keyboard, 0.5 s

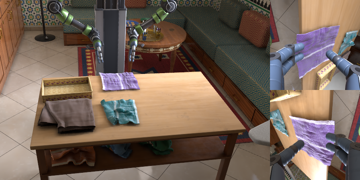R -201 925 1924, 27 76 -60, -15 64 75, 45, tips 0 -31 146, 12 31 147, -12 30 147. L 27 924 1969, -3 76 -65, 15 -64 -75, 45, tips 0 32 146, 12 -30 147, -12 -31 147. Base. Camera 1036, 3 52 85, 100 -5 0

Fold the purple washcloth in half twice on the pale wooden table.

R> f36 w1 L> f37
